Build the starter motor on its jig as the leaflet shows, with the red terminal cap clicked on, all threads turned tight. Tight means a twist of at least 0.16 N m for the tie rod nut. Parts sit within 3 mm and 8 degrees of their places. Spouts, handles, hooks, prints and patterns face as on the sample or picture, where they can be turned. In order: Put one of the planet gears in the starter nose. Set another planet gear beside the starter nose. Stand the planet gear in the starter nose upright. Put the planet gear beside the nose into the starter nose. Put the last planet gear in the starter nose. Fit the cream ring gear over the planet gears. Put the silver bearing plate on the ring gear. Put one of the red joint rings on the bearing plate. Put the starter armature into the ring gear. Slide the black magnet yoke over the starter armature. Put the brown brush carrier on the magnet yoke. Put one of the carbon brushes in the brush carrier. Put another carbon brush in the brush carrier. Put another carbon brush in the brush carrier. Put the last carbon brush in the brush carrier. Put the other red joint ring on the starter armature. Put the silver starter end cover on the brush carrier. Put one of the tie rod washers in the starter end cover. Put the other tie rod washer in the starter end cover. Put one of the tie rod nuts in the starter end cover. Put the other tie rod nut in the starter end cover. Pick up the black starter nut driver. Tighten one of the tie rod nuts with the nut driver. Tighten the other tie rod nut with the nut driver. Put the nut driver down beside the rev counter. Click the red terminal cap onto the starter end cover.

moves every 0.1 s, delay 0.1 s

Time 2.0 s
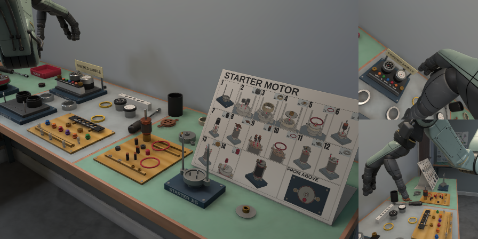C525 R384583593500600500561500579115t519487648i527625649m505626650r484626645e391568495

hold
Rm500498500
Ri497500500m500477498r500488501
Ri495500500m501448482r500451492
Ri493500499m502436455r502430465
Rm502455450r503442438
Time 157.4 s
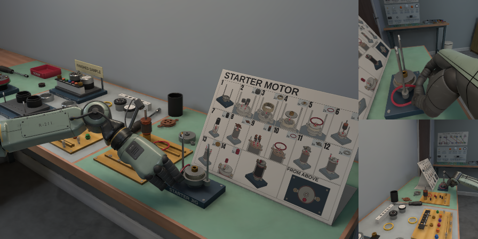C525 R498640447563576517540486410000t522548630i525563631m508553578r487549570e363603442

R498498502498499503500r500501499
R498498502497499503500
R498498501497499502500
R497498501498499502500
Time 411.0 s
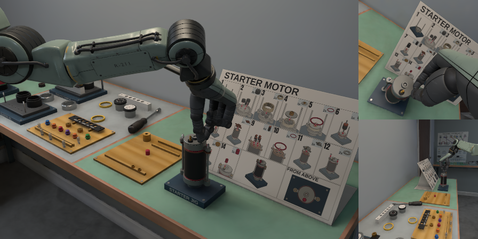C525 R513606443488599496570511571000t520547648i522566649m508553583r487549573e417553429

R498500502497499499500
R499500502498499499500
hold
R499501500499500499500
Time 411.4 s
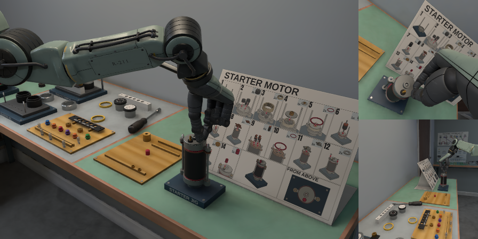C525 R512606443490599492569513571000t520547648i522566649m508553583r487549573e416555431

R499501500498500499500
R499501501
R500501501
hold
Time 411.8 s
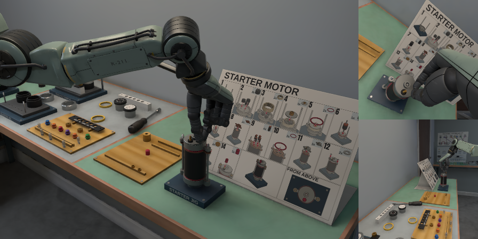C525 R512607443491599490569514571000t520547648i522566649m508553583r487549573e415556431

hold
hold
hold
hold
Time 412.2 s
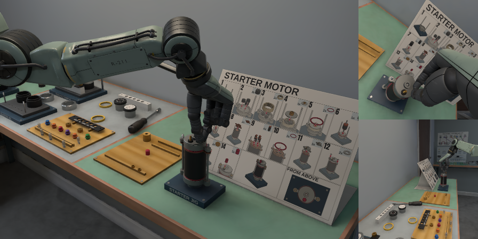C525 R512607443491599490569514571000t520547648i522566649m508553583r487549573e415556431

R499500500
hold
hold
hold
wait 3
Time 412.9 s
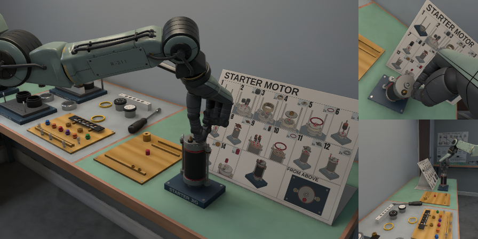C525 R512607443491599490569514571000t520547648i522566649m508553583r487549573e415556431

hold
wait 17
R500501500501500499500
hold
R499500500501500499500
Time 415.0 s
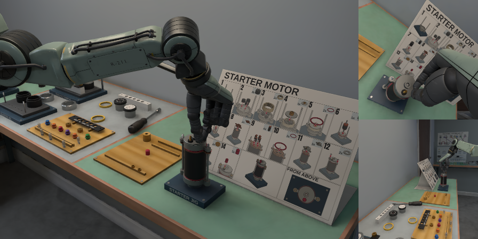C525 R512607443491599491569512571000t520547648i523565649m508553583r487549573e415556431

R499501500501500499500
R500501500501500499500
R500501500501500499500
R500501500501500499500
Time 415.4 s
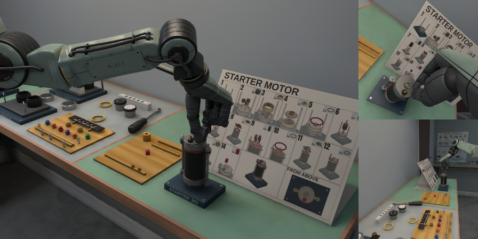C525 R512607444493599492569510571000t520547648i523565649m508553583r487549573e414557431

R500500500501500499500
R500501500501500499500
R500501500501500499500
R500501500501500499500
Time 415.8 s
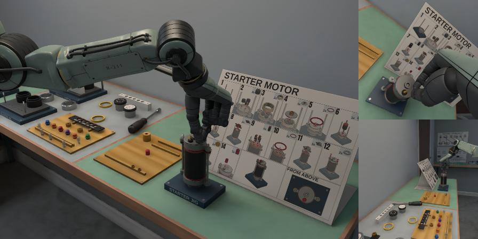C525 R512607443494600494569508572000t520547648i523565649m508553583r487549573e413557431

R500501500501500499500
R500501500501500499500
R500501500501500499500
R500501500501500499500
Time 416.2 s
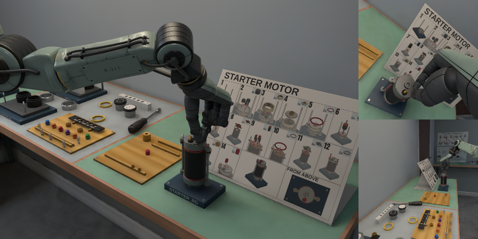C525 R512607443496600496569506572000t520547648i523565649m508553583r487549573e412558430

Rt500502499m500500499
Rt501503499r500500499
Ri500499500m500500498r500501498
Rt501503499i500498500m500500497r500501498
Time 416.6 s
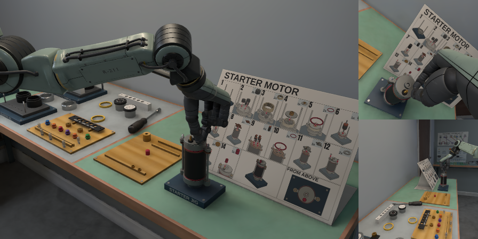C525 R512607443497600496570505572000t520548648i523565649m508553582r487549573e412558430

Rt500503499m500500498
Rt500501500i500500499m500500501r500499501
Rt500499500i500501500m500500502
Ri500502500
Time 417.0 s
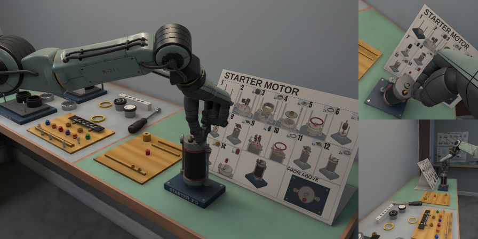C525 R512607444497600496570505572000t520547648i522564649m508553580r487550571e412558430

Rt500499500
Rt500499500i500503500
Rt500497500i499505501
Rt500491500i498510501m500500502r500500502
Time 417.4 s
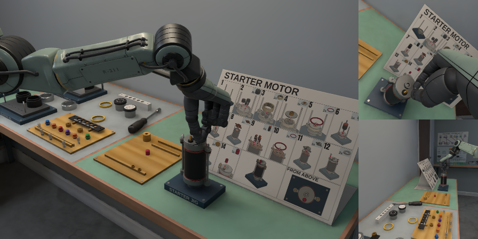C525 R512607443497600496570505572000t520546648i523565648m508553582r487549572e412558430

Rt500489501i498513502m500500503r500499505
Rt500493501i498513502r500499505
Ri498511501m500500503r500500504
Ri498508501m500500503r500500503
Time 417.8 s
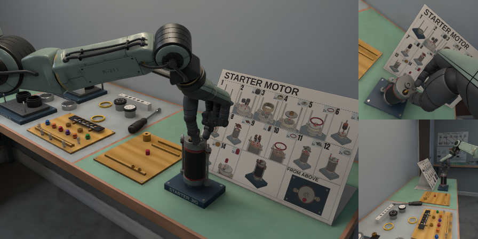C525 R512607444497600496570505572010t519536649i521577650m508553585r487548577e412558430

R500501500t500501500
Ri500498500m500500502
Ri501494500m500500502
Ri501494500
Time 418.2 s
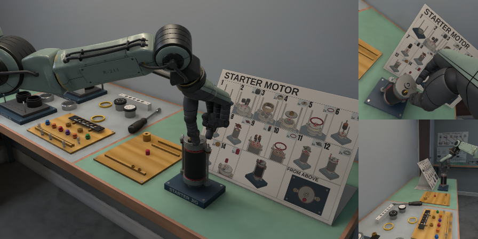C525 R512607444497600496570505572012t519537649i520582650m508553588r487548580e412559430

Ri501495500m500499502
Ri500496499
hold
hold
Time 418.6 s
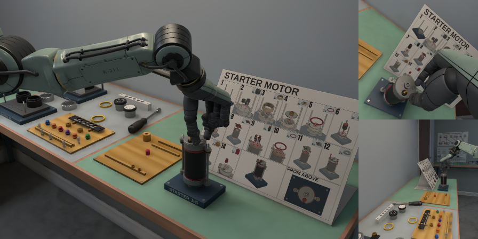C525 R512607444497600496570505572009t519537649i521576650m508552590r487548580e412559430

hold
hold
Ri500498500
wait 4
Ri500497499
hold
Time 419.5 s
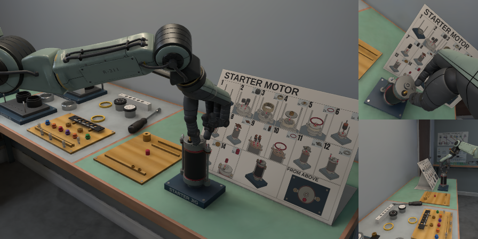C525 R512607444497600496570505572009t519537649i521576651m508552590r487548580e412559430

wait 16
Ri500497499
hold
hold
hold
hold
hold
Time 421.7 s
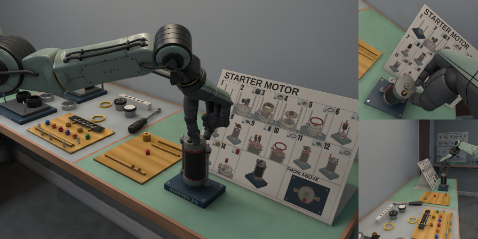C525 R512607444497600496570505572009t520537649i521576650m508552590r487548580e412559430

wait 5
R499498500
R499496500
hold
hold
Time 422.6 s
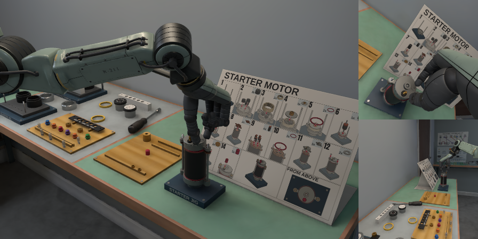C525 R512607444497600496570505572008t519537649i521576650m508552590r487548580e411559430

hold
Rt500498500i500503501
Rt500488502i499515503
Rt499472503i498532502
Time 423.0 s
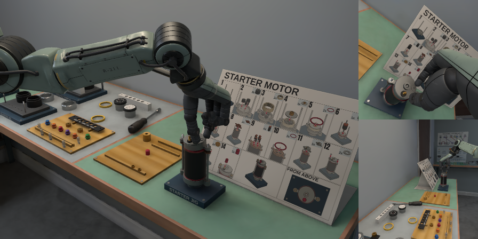C525 R512606444497600496570505572009t519536649i521576650m508552590r487548580e412559430

Rt500459500i499537499
Rt501467497i500532495
Rt501478496i501519496
Rt500490497
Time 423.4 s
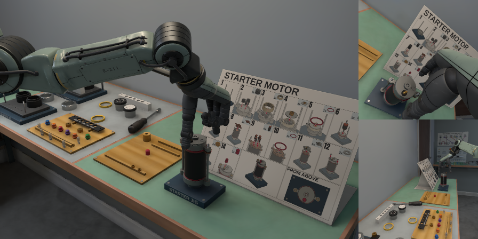C525 R512606444497600496570505572068t519497650i519616651m508552590r487548580e412559430

hold
hold
Rt500503501i500498501
R500500500500499500500t500507501i500494501
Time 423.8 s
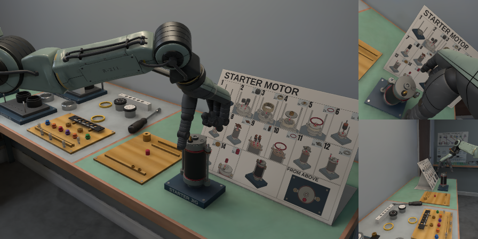C525 R512606444497600496570505572082t519488647i520626648m508552590r487548580e412559430

R500500500501498500500t500510501i500491502
Rt500511500i499491500
R501500500500499499500t500510500i499494499
R501500501500498499500t500510500i500496498
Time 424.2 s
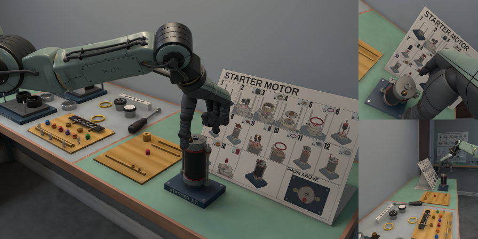C525 R512606444497600497568504573066t520498649i520614652m508552590r487548580e412558430

Rt500510499i500495499
R500500500500499500500t500510495i500492500
R500500500501498500500t501511488i500490496
Rt502511482i501490489
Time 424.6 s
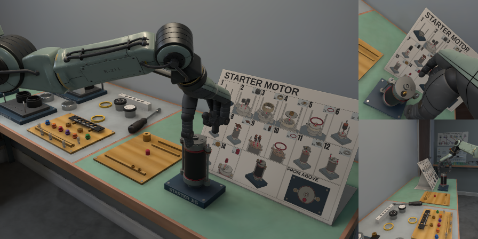C525 R512606444498600497566504575046t520513646i519604650m508552590r487548580e412558430

R500500500500499500500t502506487i502491485
R500500500500499500500t501506492i502491485
R500500501501498499500t501507497i502491491
Rt500510498i501491496
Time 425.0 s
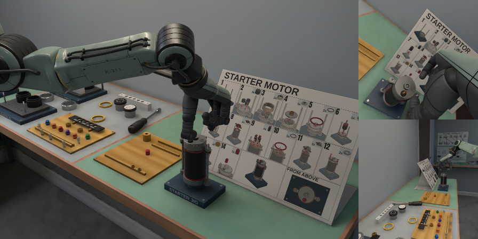C525 R512606444498600498565503576030t522523630i521591634m508552590r487548580e413557429

R500500500500499500500i501490500
R500500500500499500500i501490500
R500500500500498500500t500504500i500495500
Rt500506500i500495500
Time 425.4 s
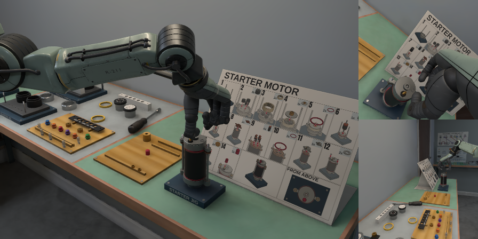C525 R512606444499600498563502577014t522532628i523579631m508552590r487548580e413557429

R500499500501499499500t500497500i500498499m500500499r500500499
R500500500501498499500t500496500i500499500r500500501
Rt500499500i500499500r500500501
R501500500500499500500t500503500
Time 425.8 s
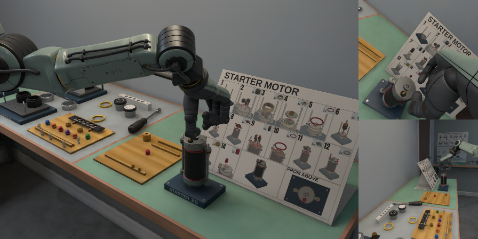C525 R512606444500600499561501579013t522532628i524575630m508552589r487548580e413557429

R501500501500499500500t500504500
R500500501501498500500r500500499
Rt500502499i500497499r500500498
R500499500500499499500t500501500i500499500r500500499
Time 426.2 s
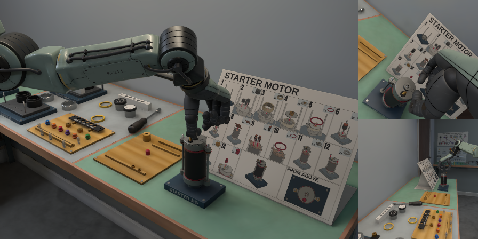C525 R512606445499600500559500581008t522536629i524574631m508552589r487548580e414556429

R501499500500498499500t500499500
Rt500502500i500499500m500500499r500500499
R500500500501499500500t500502500i500501500m500501501r500500501
R500500501501499500500
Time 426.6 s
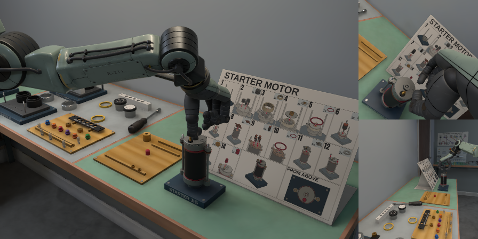C525 R513606445500600500558500582007t522537628i524573630m508552589r487548579e414556428

R500500500500498500500
R500500500500498500500
hold
R500500500501499500500
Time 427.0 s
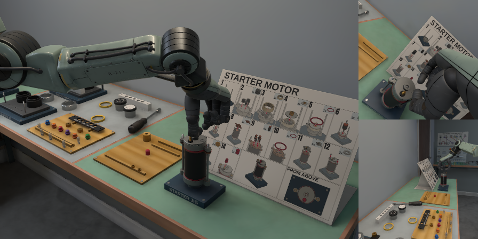C525 R513606445500600501556499583006t522539628i524574631m508553590r487548580e415555428

R500500501501498500500
hold
R500500501500499499500
R500500500500498499500
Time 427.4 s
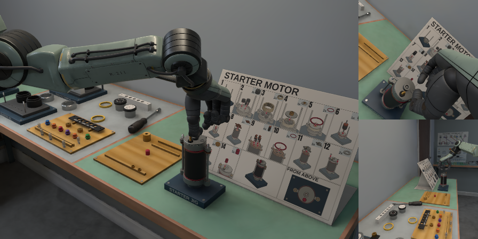C525 R513606445501600502554498584006t522539628i524574631m508553590r487548580e415555428

R500500500
R500500500501499500500
R500500500501499500500
R501500500500498500500
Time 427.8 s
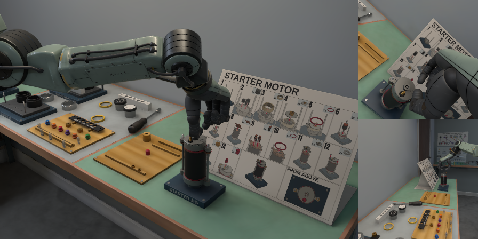C525 R513606445501600502552497585006t522539628i524574631m508553590r487548580e416555428

R501499501500498500500
R500500501
R500502500
R500504500
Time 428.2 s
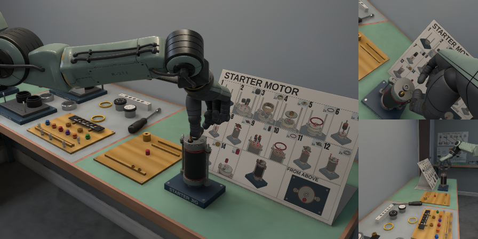C525 R513606445501600503550497586006t522539628i524574631m508553590r487548580e417554427

R500505500
R500506500
R500507500
R500507500
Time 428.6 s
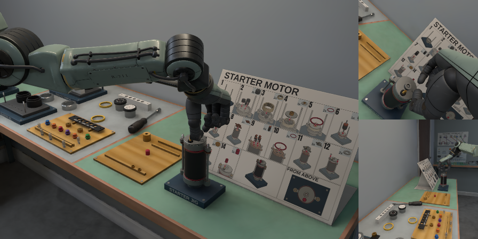C525 R513609445501600503550497586006t522539628i524574631m508553590r487548580e417554427

R500505500
R500503500
R500502500
R500502500
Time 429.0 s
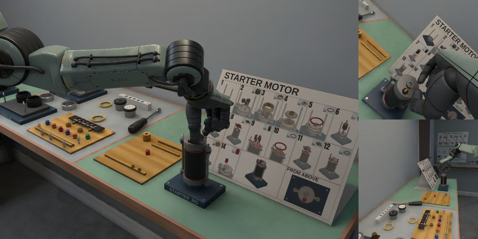C525 R513611445501600503550497586006t522539628i524574631m508553590r487548580e417554427

hold
hold
hold
R499501500
hold
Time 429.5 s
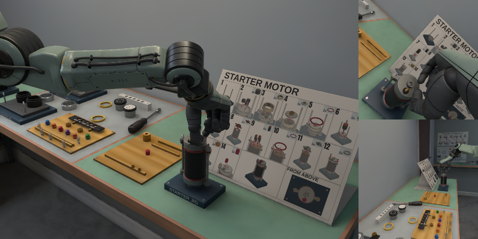C525 R513612445501600503550497586006t522539628i524574631m508553590r487548580e416554427

R499502500
R500502500
hold
hold
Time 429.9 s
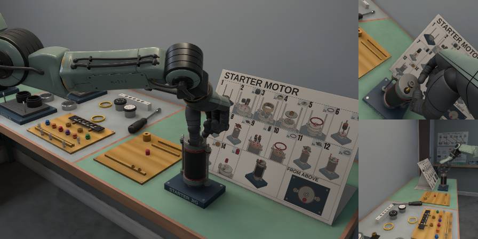C525 R513612445501600503550497586006t522539628i524574630m508553590r487548580e416554427

hold
hold
Rt500500501
hold
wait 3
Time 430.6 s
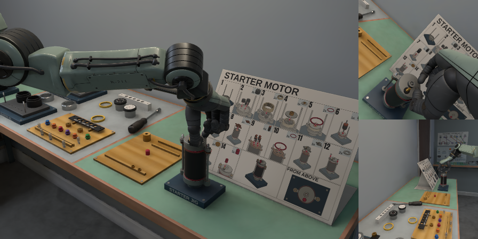C525 R513612445501600503550497586006t522539629i524574630m508553590r487548580e416554427

R500501500t500503500i500497501
Rt500504500i500495501
Rt500504500
Rt500500499i500499499
Rt500502498i500497498m500500498r500500498
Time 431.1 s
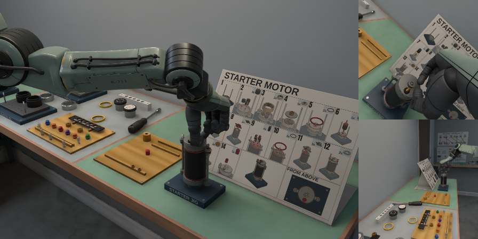C525 R513612445501600503550497586000t522542629i524570631m508553590r487548580e416554427

Rt501503498i501496498m500499496r500500496
Rt500503499
Rm500500496r500500496
Rm500500496r500500497
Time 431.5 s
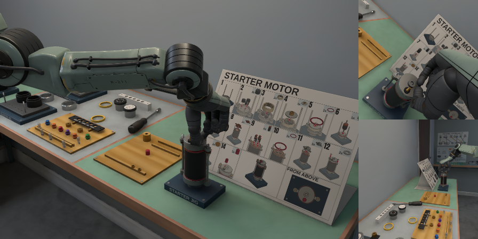C525 R513612445501600503550497586000t522544627i525568629m508552586r487548576e416554427

Rm500500496r500500497
Rm500500496r500501497
Rm500500496r500501497
hold
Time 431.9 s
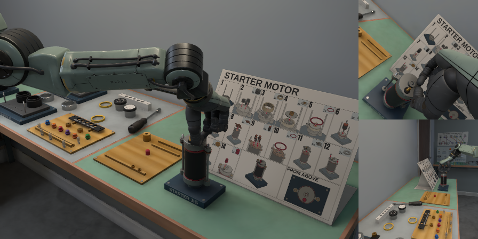C525 R513612445501600503550497586000t522544628i525568629m508552581r487549573e416554427

Rt500503499m500501498r500501498
hold
hold
R501500499
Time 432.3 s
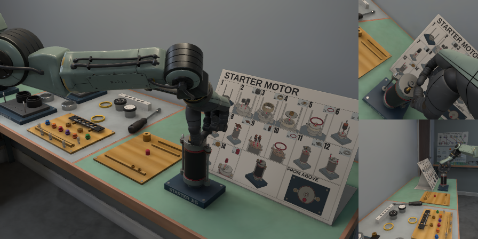C525 R513612445501600503550497586000t522544628i525568630m508553578r487550570e416554427

R501499499
R501498499
Rt501502500
R500499500m500500501
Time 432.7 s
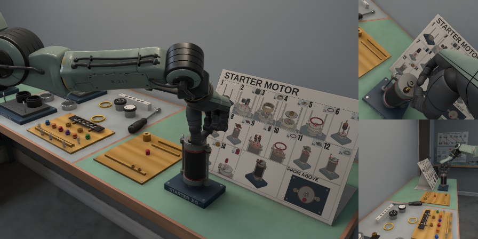C525 R513612445501600503550497586000t522544628i525568630m508553578r487550570e417554427

Ri500498500r500500501
Rt500501499m500500502r500500502
Rm500499502
Rm500499502r500499502
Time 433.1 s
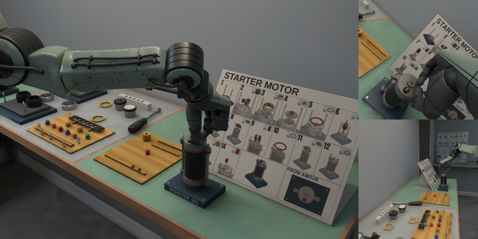C525 R513612445501600503550497586000t523544628i525567630m508553580r487550571e417554427

Rt500501500m500500503r500499502
Ri500499500m500500503r500499503
R499501500m500500503
R499502501m500500503r500500503
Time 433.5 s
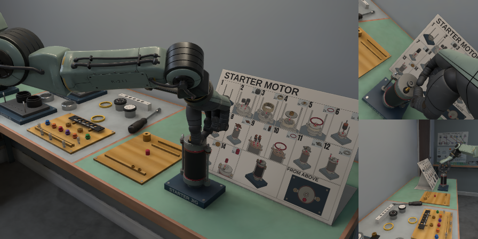C525 R513612445501600503550497586000t523544628i525567631m508552583r487549574e417554427

R499501501i500500499m500500503
R499501501t499500500r500500502
R498501502m500500502
Ri500500501r500499502
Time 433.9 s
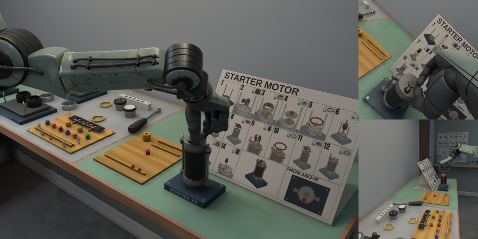C525 R513612445501600503550497586000t522544628i525568630m508552586r487549577e416555428

R498501501
R499501501t501500500r500500501
hold
hold
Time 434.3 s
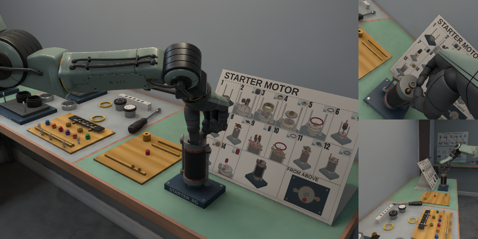C525 R512612446501600503550497586000t522544628i525568631m508552587r487549578e416555428

R500500500m500500501
R500499499
R501498498
hold
R502499497i500501500
